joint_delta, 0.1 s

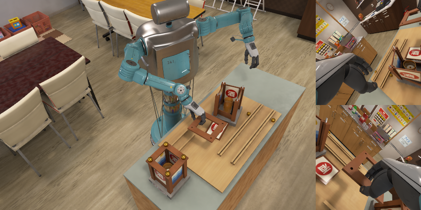R joints 113 29 -125 99 65 -36 62, 552 -93 1046, 4 1 -100, 90 44 4, 26, tips 16 25 124, 21 66 125, 4 67 126. L joints 99 89 -79 131 75 -74 44, 400 361 1154, 0 -1 -100, -100 0 0, 34, tips 15 -22 124, 24 -72 125, 6 -71 125. Torso joints 381. Base. Camera 1279 -565 2101, -65 22 -73, 42 90 -10

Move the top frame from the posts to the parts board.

R428515502457426521518485t502525492i500484495m500491497 L500500499500500501500499t500500500i500500500 B500500500
